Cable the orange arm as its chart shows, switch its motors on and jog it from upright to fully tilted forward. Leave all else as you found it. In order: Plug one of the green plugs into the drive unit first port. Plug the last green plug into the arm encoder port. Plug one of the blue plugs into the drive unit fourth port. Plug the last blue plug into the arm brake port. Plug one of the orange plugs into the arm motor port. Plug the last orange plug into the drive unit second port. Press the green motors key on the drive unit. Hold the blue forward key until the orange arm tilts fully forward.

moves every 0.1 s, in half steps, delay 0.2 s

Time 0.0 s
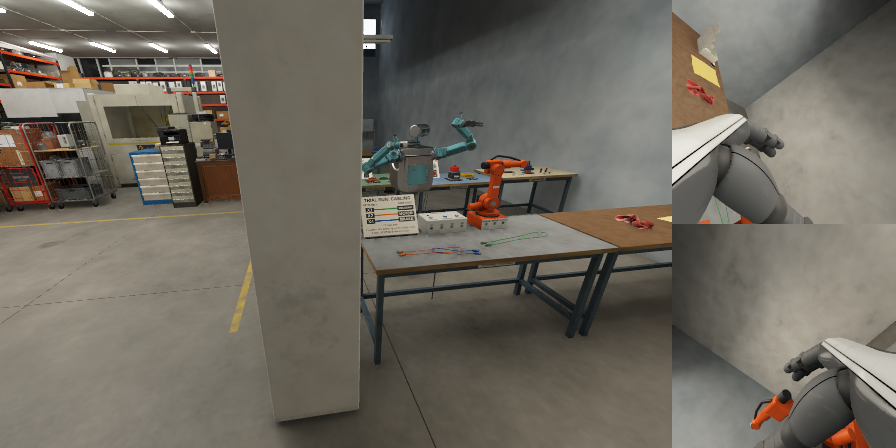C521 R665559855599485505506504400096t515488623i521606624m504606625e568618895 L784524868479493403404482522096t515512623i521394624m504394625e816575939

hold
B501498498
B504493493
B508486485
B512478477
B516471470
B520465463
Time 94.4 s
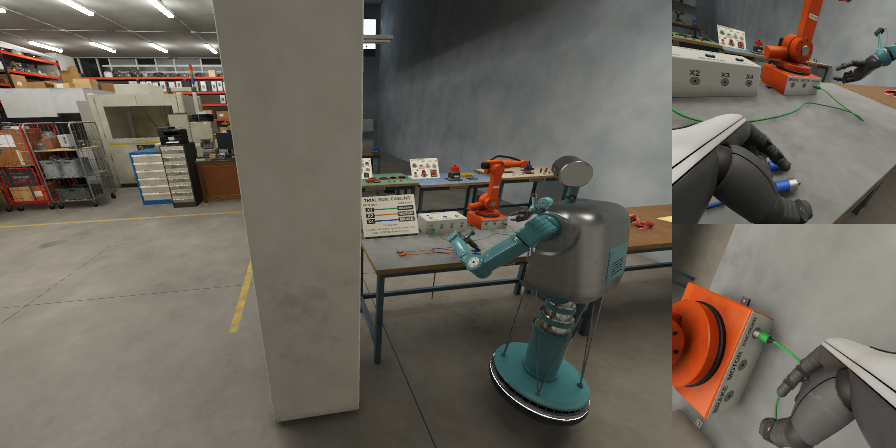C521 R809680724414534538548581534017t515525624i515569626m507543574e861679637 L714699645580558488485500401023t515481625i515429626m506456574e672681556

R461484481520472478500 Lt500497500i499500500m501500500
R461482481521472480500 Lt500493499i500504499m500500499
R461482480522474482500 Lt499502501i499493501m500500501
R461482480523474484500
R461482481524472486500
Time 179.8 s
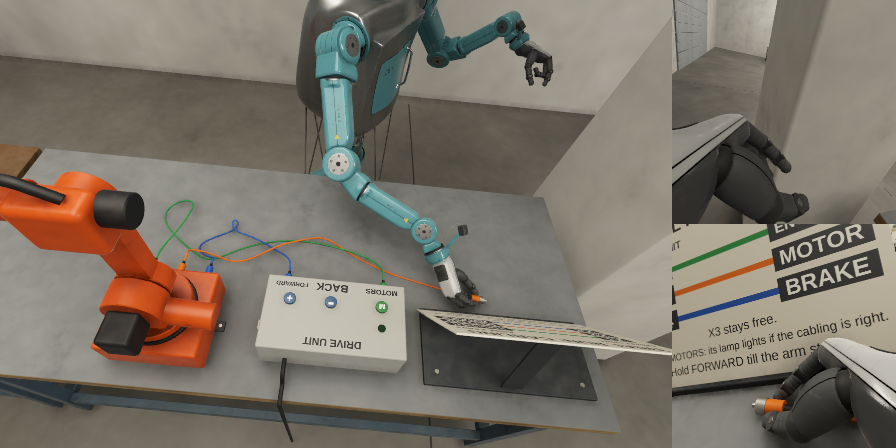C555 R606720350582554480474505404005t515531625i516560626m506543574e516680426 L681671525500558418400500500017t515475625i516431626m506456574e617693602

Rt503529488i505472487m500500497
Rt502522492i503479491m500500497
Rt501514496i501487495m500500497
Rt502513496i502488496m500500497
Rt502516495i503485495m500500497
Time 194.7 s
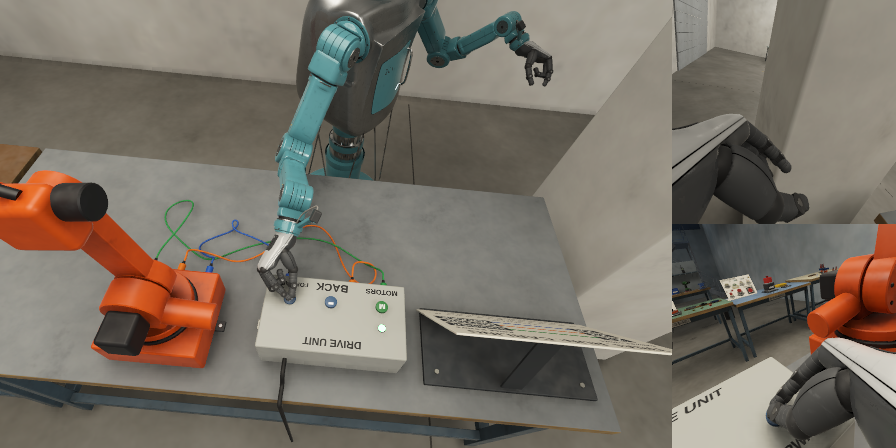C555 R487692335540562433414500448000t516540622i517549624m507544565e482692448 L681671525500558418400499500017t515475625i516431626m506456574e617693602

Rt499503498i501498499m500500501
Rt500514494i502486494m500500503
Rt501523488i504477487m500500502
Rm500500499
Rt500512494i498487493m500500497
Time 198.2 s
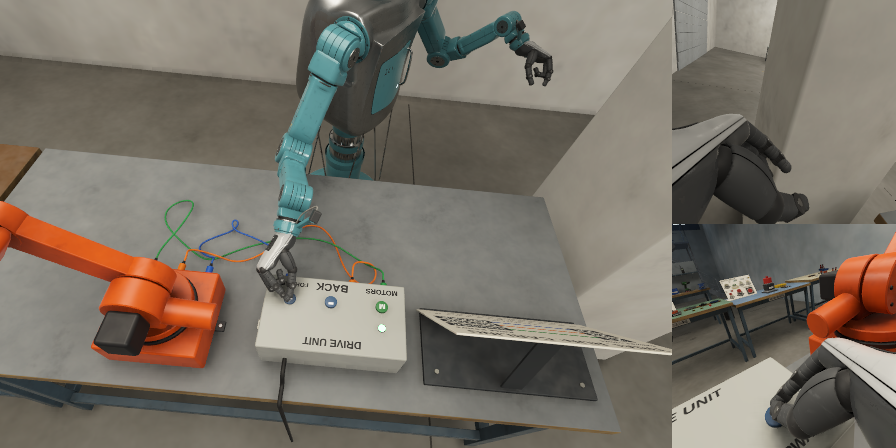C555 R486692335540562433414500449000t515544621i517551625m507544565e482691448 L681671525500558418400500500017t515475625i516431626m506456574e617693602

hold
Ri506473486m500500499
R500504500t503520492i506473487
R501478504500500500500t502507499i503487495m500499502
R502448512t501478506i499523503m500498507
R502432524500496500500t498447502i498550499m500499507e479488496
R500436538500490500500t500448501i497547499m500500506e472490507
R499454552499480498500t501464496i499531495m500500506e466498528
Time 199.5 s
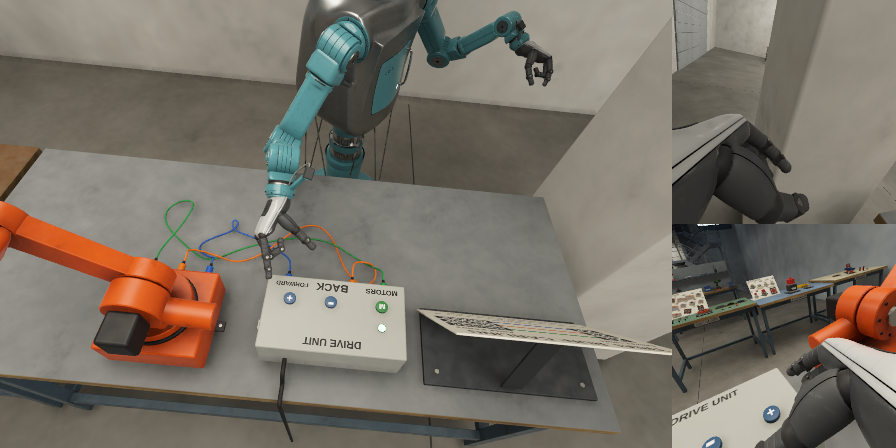C555 R488675351553561441426499433071t515489623i515605624m507543575e473690455 L681671525500558418400500500017t515475625i516431626m506456574e617693602

R503482583499460498500
R502482581499460498500
R502482581502462499500
R502484578502464499500
R502490553500474497500
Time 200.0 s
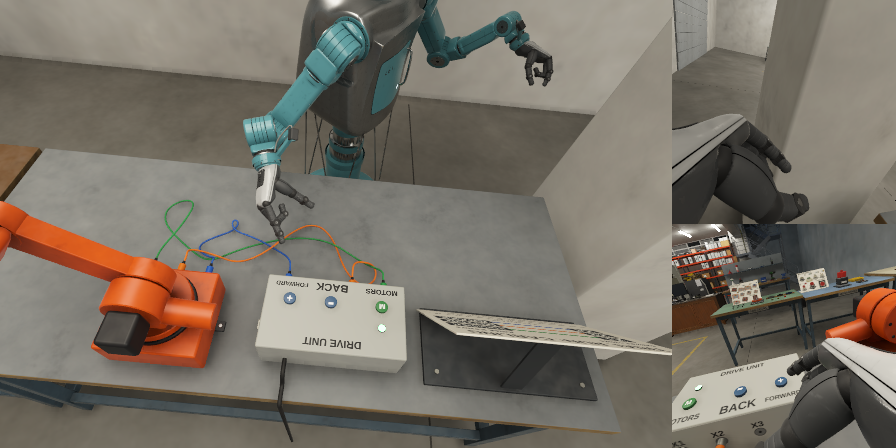C555 R489670373570560462453499412071t515488623i515606624m507543575e465690469 L681671525500558418400500500017t515475625i516431626m506456574e617693602

hold
hold
hold
R500500500
hold
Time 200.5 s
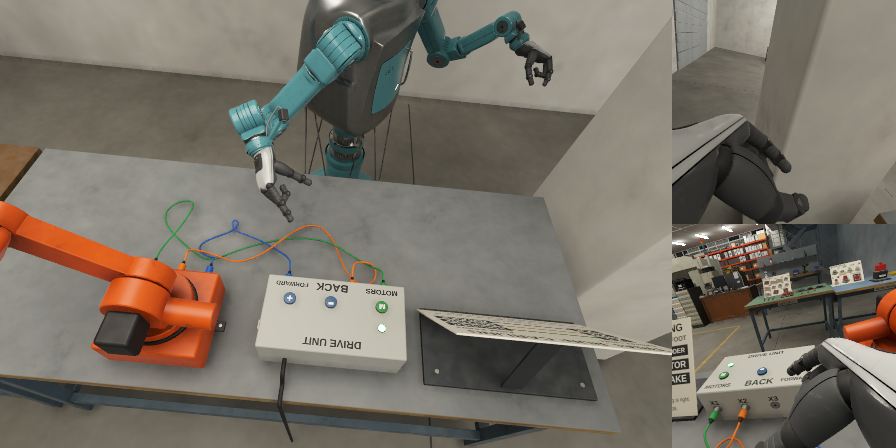C555 R490668385576560475469499405071t515488623i515606624m507543575e462689475 L681671525500558418400500500017t515475625i516431626m506456574e617693602

hold
hold
hold
hold
hold
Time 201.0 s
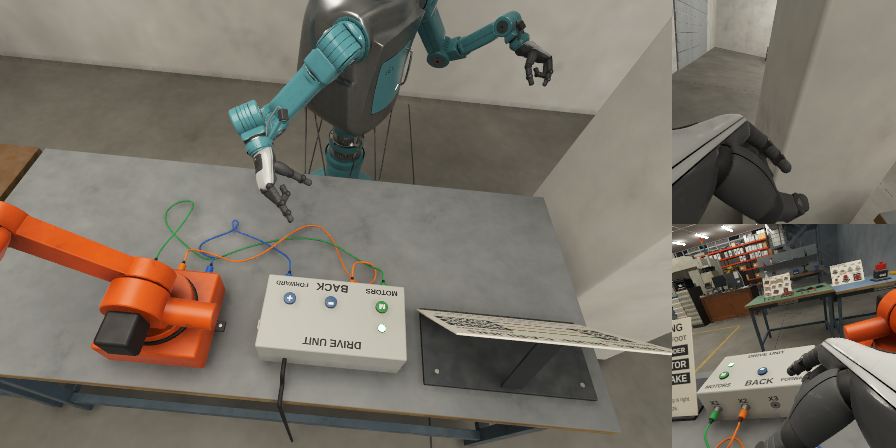C555 R490668385576560475469499405071t515488623i515606624m507543575e462689475 L681671525500558418400500500017t515475625i516431626m506456574e617693602

hold
hold
hold
hold
hold
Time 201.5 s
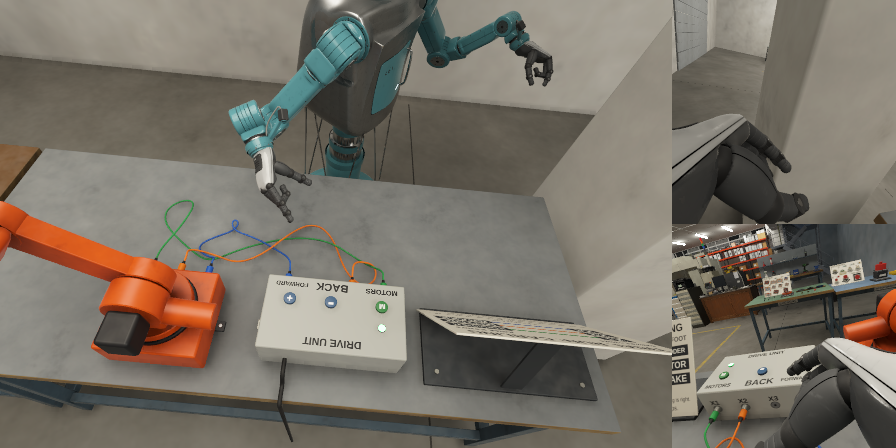C555 R490668385576560475469499405071t515488623i515606624m507543575e462689475 L681671525500558418400500500017t515475625i516431626m506456574e617693602

done
